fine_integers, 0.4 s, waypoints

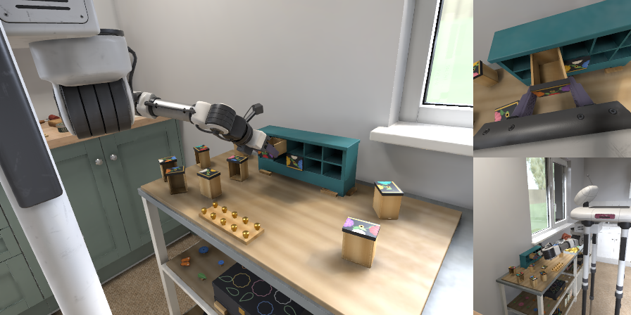R 702 28 133, 77 0 -64, 0 -100 0, 59. Base. Camera 99 -490 427, 63 69 -36, 71 -70 -8
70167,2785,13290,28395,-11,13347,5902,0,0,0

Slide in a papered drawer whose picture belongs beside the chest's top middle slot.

70595,2756,13290,28395,-15,13360,4401,19,6,-1
